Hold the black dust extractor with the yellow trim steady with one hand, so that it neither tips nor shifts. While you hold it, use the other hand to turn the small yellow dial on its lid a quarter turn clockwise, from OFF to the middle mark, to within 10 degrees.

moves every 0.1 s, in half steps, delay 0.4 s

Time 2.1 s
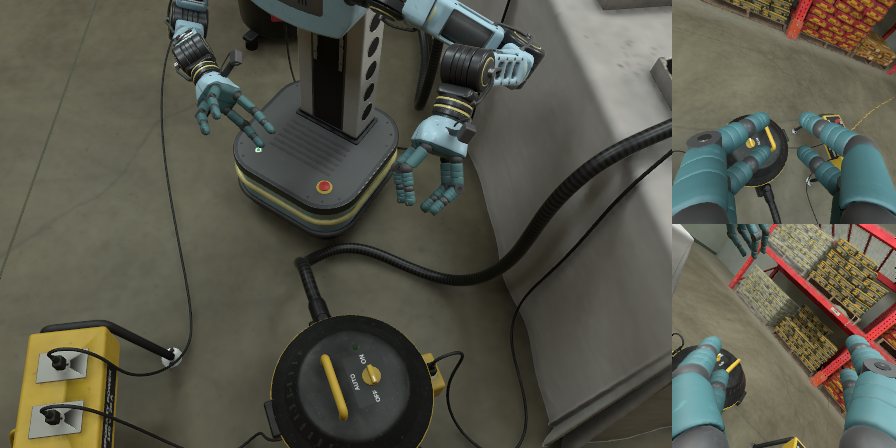C559 R460704425548498413438429467112t519434631i519566631m481566631r481434631e414741538 L537688375469555422408463511027t519521631i519479631m481479631r481521631e593699469

R550480426472504538500 L473474438518482493500
R550480426473504536500 L473476436520482494500
R548484429474504535500 L474480439518484493500
R543486436475504533500 L475484441518486495500e432436451
R537488446478502530500 L478490451513488495500e434450456
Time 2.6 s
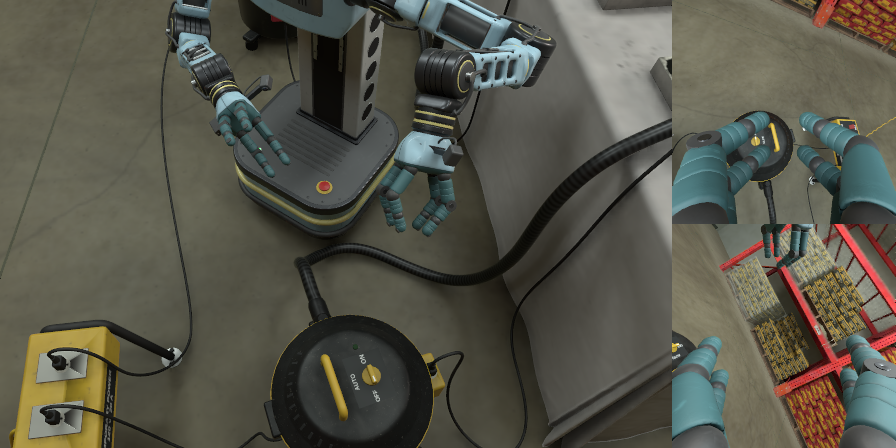C559 R471700409547492412460410486112t519434631i519566631m481566631r481434631e418735521 L531682362483567428405469493027t519522631i519479631m481479631r481521631e587679451

R531490455483502525500 L481496459511490496500
R521494466488502519500 L487498470508492497500
R515496476491502511500 L491498481505494498500
R510496487494502508500 L494498489503496497500
hold
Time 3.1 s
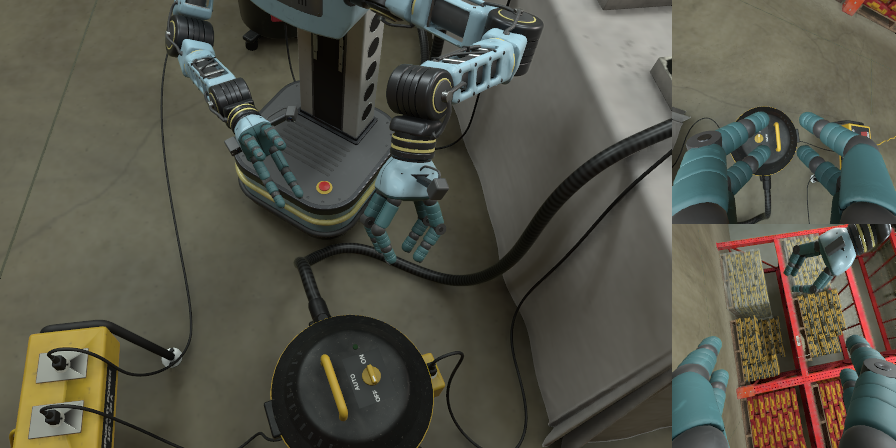C559 R481696393548487413484402505112t519434631i519566631m481566631r481434631e422725507 L526678348494578437406475478027t519522631i519479631m481479631r481521631e574662440

R502498501499500502500
hold
hold
hold
hold
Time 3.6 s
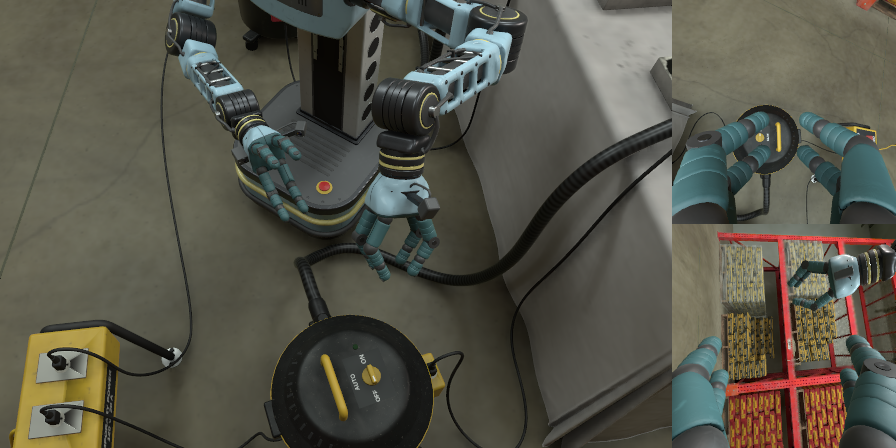C559 R485695388548486413493401512112t519434631i519566631m481566631r481434631e424719503 L524678343499580441406478473027t519522631i519479631m481479631r481521631e566658436

hold
R498496504 L499496506
hold
hold
R500498504
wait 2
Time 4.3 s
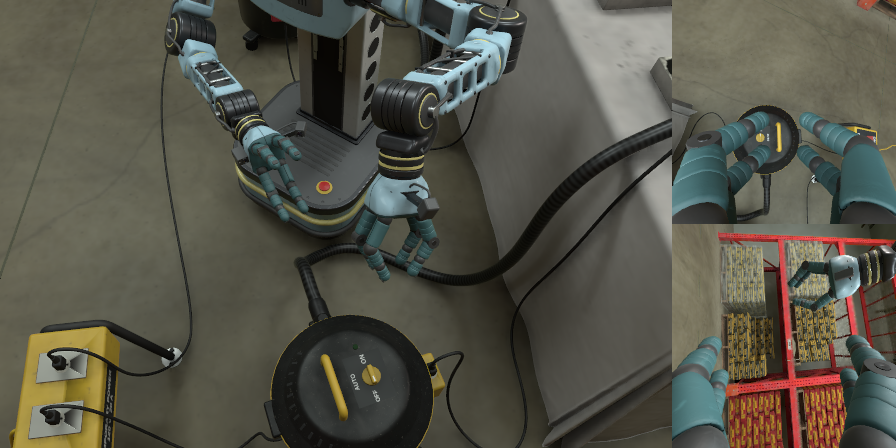C559 R485695388548486413493401512112t519434631i519566631m481566631r481434631e424719502 L524678344499580441406478473027t519522631i519479631m481479631r481521631e567658436

hold
R499502502 L501500503
R499508502e503508499 L501508503e498510499
R499516502e503518499 L501516503e498520499
R500526504e501528498 L499526502e496530498
R500532504e501534498 L498532504e496536498
R498540504e501540498 L498540504e498544499
R499548502e501546498 L498546504e500548500
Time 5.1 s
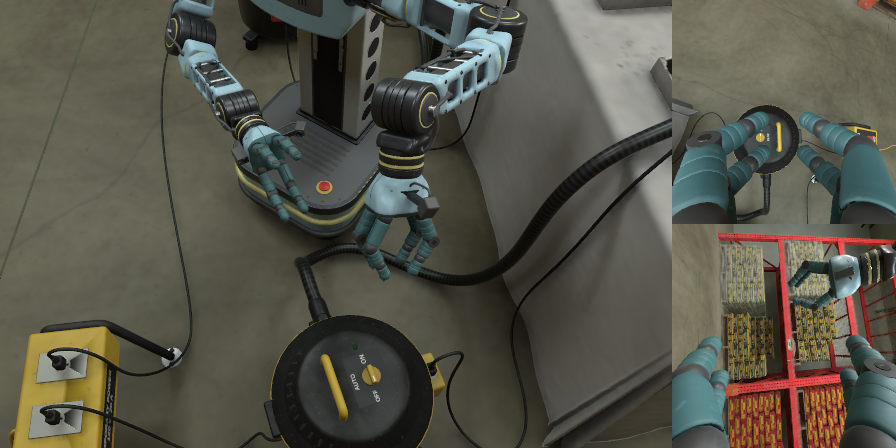C559 R485696388548486413493401512112t519434631i519566631m481566631r481434631e424720503 L524679344499580441406478473027t519522631i519479631m481479631r481521631e567658436

R499554502e501550498 L499554502e500554500
R501562503e500552500 L499560502e502556501
R501558503e500552500 L501558503e500554500
R499556502e501552498 L501554503e500554500
R499552502e501552498 L500552504e498554499
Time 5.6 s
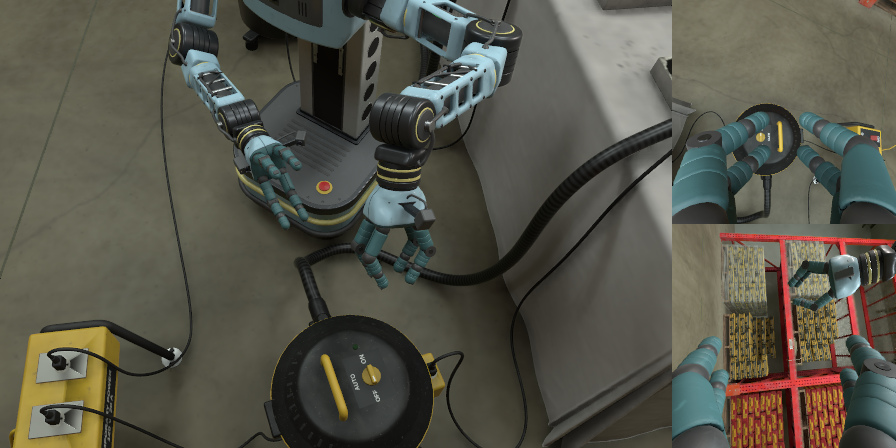C559 R485704388548486413493401512112t519434631i519566631m481566631r481434631e424728503 L524687344499580441406478473027t519522631i519479631m481479631r481521631e567666436

R498552504e501552498 L498552504e498556499
R498550504e501550498 L498552504e498554499
R499548502e501548498 L499548502e498552499
R499548502e501548498 L499548502e498550499
R501548503e501548498 L499546502e498550499
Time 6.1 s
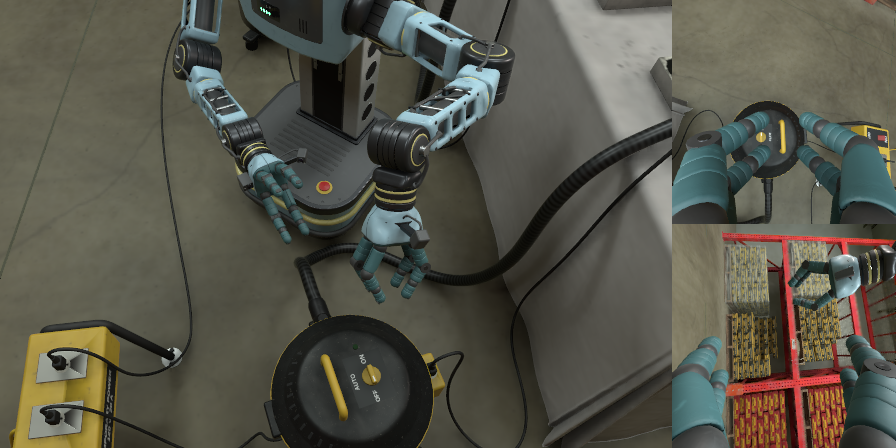C559 R485716388548486413493401512112t519434631i519566631m481566631r481434631e424739503 L524699344499580441406478473027t519522631i519479631m481479631r481521631e567678436

R501548503e499548497 L501546503e498550499
R501550503e499550497 L501550503e498552499
R499554502e501552498 L501554503e500554500
R499552502e500552500 L499552502e498554499
R498550504e500552500 L498550504e498554499
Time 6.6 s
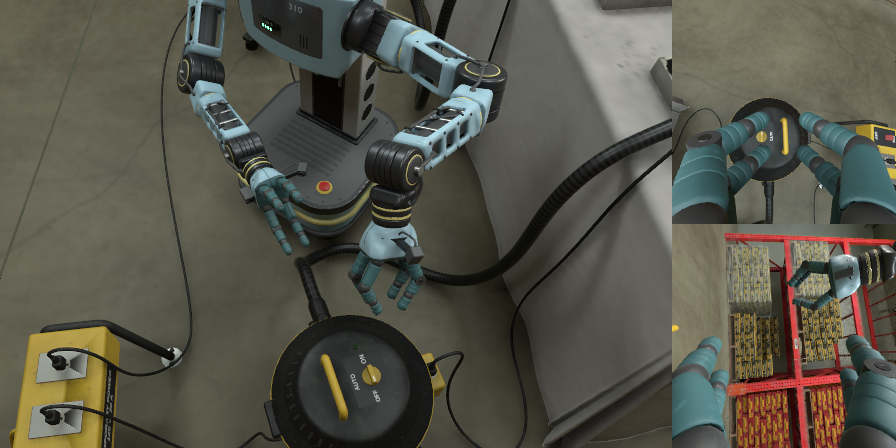C559 R485727388548486413493401512112t519434631i519566631m481566631r481434631e425750503 L524710344499580441406478473027t519522631i519479631m481479631r481521631e567689436

R498548504e501550498 L498548504e498552499
R499548502e501550498 L498548504e498552499
R499552502e501550498 L499552502e498552499
R501552503e501550498 L499552502e498552499
R501552503e500550500 L501550503e498552499
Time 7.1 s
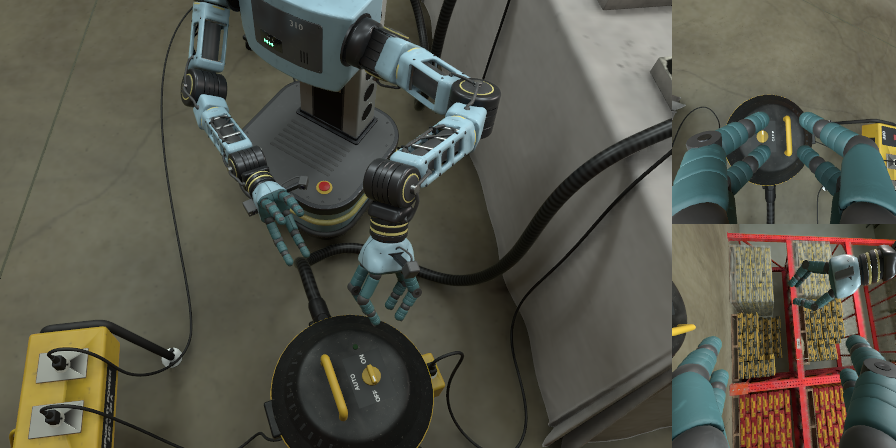C559 R485739388548486413493401512112t519434631i519566631m481566631r481434631e424762503 L524722344499580441406478473027t519522631i519479631m481479631r481521631e567700436

R501548503e501550498 L501548503e498552499
R499548502e499550497 L501546503e498552499
R499550502e501552498 L499550502e498554499
R499550502e501552498 L499550502e498554499
R499552502e501552498 L499552502e498554499
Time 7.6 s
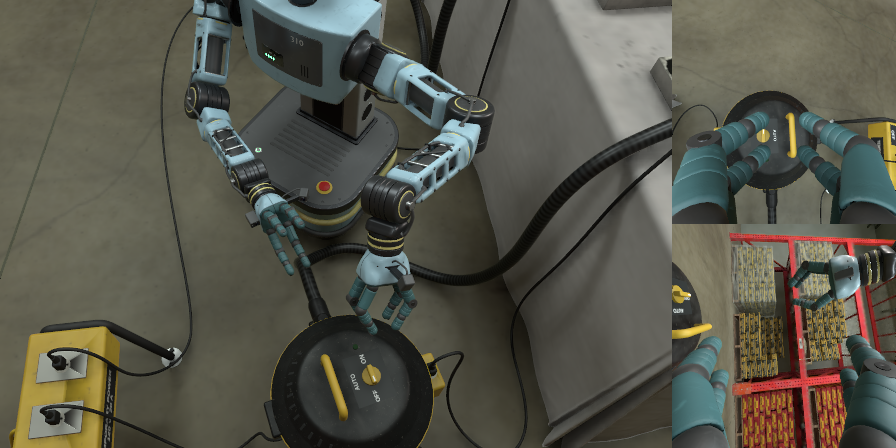C559 R485750388548486413493401512112t519434631i519566631m481566631r481434631e424773503 L524733344499580441406478473027t519522631i519479631m481479631r481521631e567711436

R499552502e500552500 L499552502e498554499
R499550502e501550498 L499550502e498552499
R499550502e500550500 L499550502e498552499
R501550503e501550498 L499548502e498552499
R501550503e501550498 L499548502e498552499
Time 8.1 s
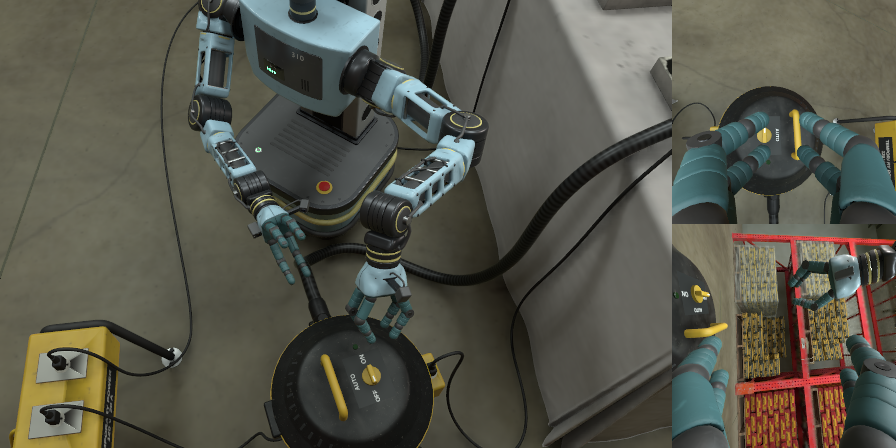C559 R485761388548486413493401512112t519434631i519566631m481566631r481434631e424784503 L524744344499580441406478473027t519522631i519479631m481479631r481521631e567723436

R499552502e500550500 L501550503e500552500
R499548502e500548500 L501548503e500552500
R499546502e499548497 L501546503e500550500
R499546502e499550497 L499548502e498550499
R499550502e501552498 L499550502e498552499
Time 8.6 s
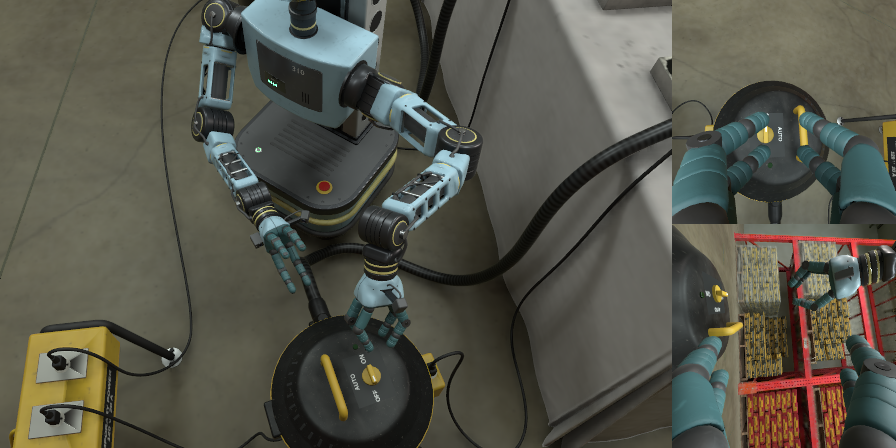C559 R485771388548486413493401512112t519434631i519566631m481566631r481434631e424795503 L524754344499580441406478473027t519522631i519479631m481479631r481521631e567734436

R499552502e500552500 L499552502e498554499
R501552503e501552498 L499550502e498554499
R501548503e501550498 L499546502e498552499
R499540502e501548498 L499540502e496548498
R499532502e502542496 L499532502e496542498
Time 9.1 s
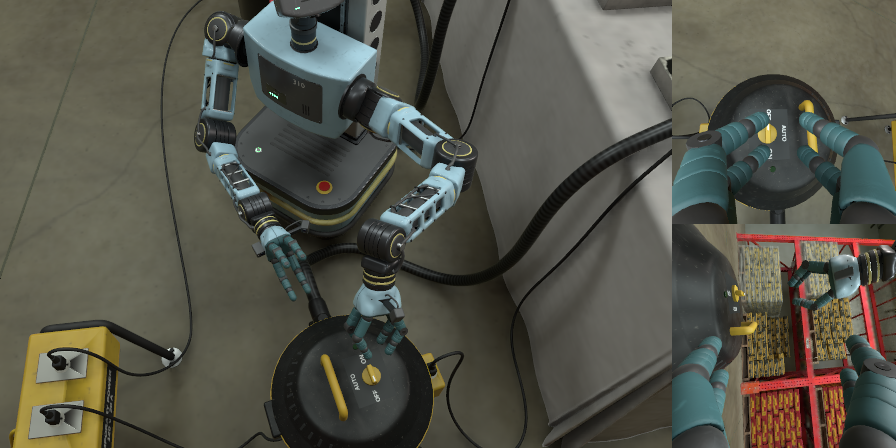C559 R485783388548486413493401512112t519434631i519566631m481566631r481434631e424806503 L524766344499580441406478473027t519522631i519479631m481479631r481521631e567745436

R499524502e499530497 L499524502e496532498
R500516500e501518498 L499514502e498520499
Re501508498
hold
R501500503
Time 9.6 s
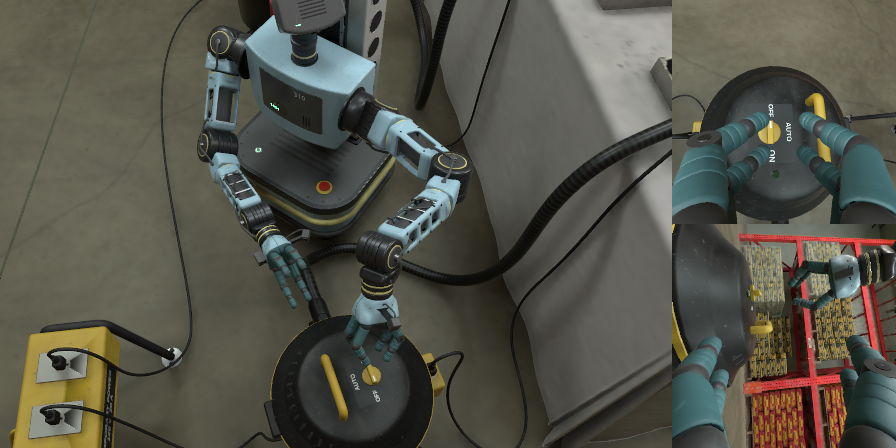C559 R485793388548486413493401512112t519434631i519566631m481566631r481434631e424817503 L524776344499580441406478473027t519522631i519479631m481479631r481521631e567755436

hold
hold
hold
R499500502 L501500503
R499508502e498508499 L501510503e500510500
R499524502e498524499 L499524502e500526500
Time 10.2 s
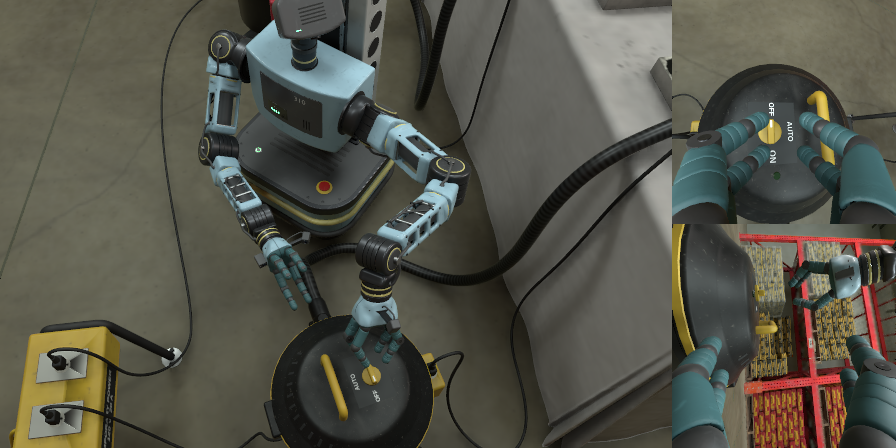C559 R485795388548486413493401512112t519434631i519566631m481566631r481434631e425819503 L524778344499580441406478473027t519522631i519479631m481479631r481521631e566758436

R499540502e498538499 L500538500e498540499
R500542500e501544498 L500542500e498546499
R500532500e501534498 L499532502e498536499
L499516502
hold
hold
